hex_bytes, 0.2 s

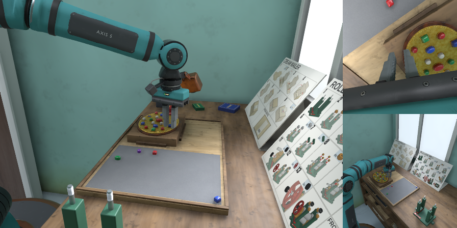R 0 303 724, 0 100 1, -87 -1 49, 17. Camera 389, 1 35 94, 100 -1 0

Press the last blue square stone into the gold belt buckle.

97B6108277FD8078DED7C
